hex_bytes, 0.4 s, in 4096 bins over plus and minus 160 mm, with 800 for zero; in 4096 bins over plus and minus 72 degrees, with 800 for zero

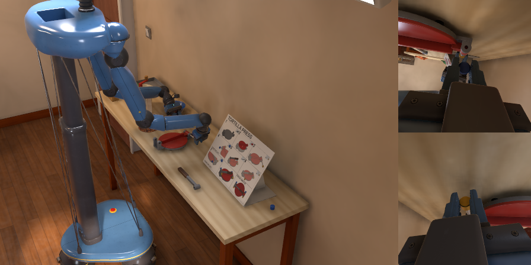R 5 1339 2150, -14 88 46, -79 17 -58, 21. L -101 1295 2292, 49 57 -66, 80 0 60, 21. Base. Camera 1375, 0 51 86, 100 -1 0

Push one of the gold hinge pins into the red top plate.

7DE808807800800800FFF81E7FD811800800800FFC800800800
